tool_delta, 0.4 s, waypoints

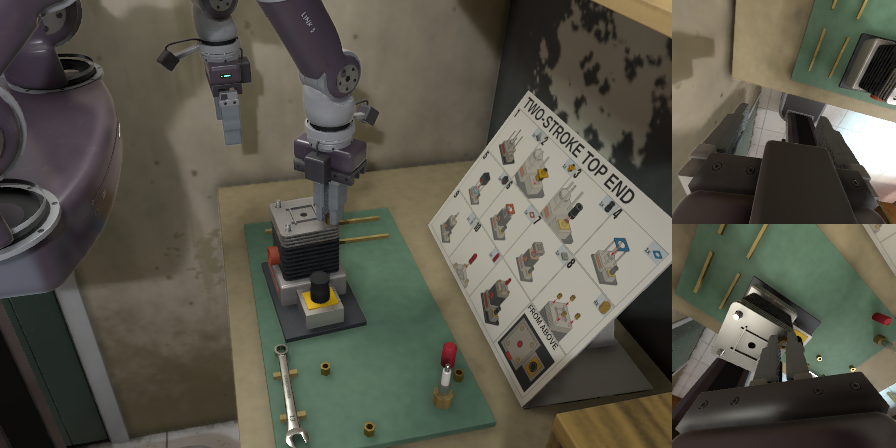R -8 502 736, 0 100 0, 88 0 -48, 12. L -190 457 945, 0 100 0, 30 0 -95, 94. Base. Camera 677, 0 58 81, 100 0 0

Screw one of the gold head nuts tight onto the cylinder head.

R499500501500500500515 L500500500500500500500 B500500500
